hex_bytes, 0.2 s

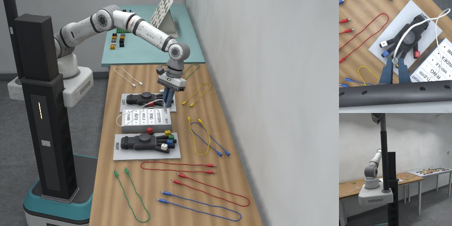R -4 839 1500, -23 95 -20, -77 -5 64, 10. Base. Camera 1051, 1 51 86, 100 -1 0

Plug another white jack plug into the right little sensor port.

8E56BD9FB824A3E8E0FF0800800800
